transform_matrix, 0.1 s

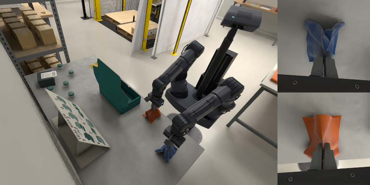R 446 -113 86, 1 0 -100, 0 -100 0, 3. L 566 138 86, 0 0 -100, 0 -100 0, 3. Base. Camera 1037 265 885, -53 -49 -69, -74 67 10
right matrix: 1.000 0.001 0.006 0.446 0.001 -1.000 0.001 -0.113 0.006 -0.001 -1.000 0.086; gripper: 0.003
left matrix: 1.000 -0.003 0.003 0.566 -0.003 -1.000 0.000 0.138 0.003 0.000 -1.000 0.086; gripper: 0.003
base: 0.000 0.000 0.000

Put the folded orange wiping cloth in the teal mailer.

right matrix: 1.000 0.001 0.005 0.448 0.001 -1.000 0.000 -0.113 0.005 0.000 -1.000 0.114; gripper: 0.002
left matrix: 1.000 -0.003 0.002 0.563 -0.003 -1.000 0.000 0.137 0.002 0.000 -1.000 0.114; gripper: 0.000
